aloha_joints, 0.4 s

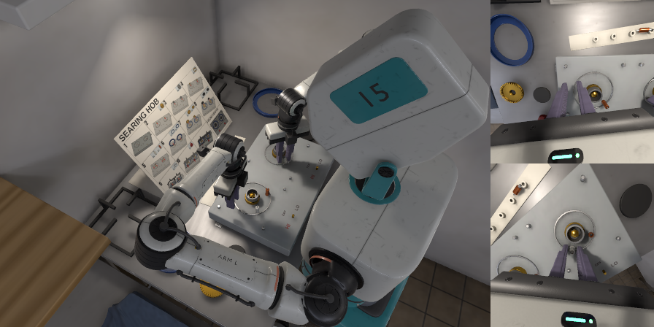R joints 105 48 -110 123 -86 77 109, 373 -186 86, 0 0 -100, -60 -80 0, 22. L joints 107 23 -107 107 -77 76 -84, 400 60 111, 0 0 -100, 27 -96 0, 23. Torso joints 383. Base. Camera 53 452 1032, 35 -46 -81, -80 -60 -1
[1.876, 0.400, -1.875, 1.873, -1.351, 1.320, -1.464, 0.18, 1.836, 0.841, -1.922, 2.141, -1.499, 1.347, 1.903, 0.17, 0.383, 0.000, 0.000, 0.000]

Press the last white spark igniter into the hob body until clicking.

[1.876, 0.400, -1.875, 1.872, -1.351, 1.320, -1.465, 0.18, 1.828, 0.840, -1.926, 2.144, -1.512, 1.340, 1.909, 0.00, 0.384, 0.000, 0.000, 0.000]
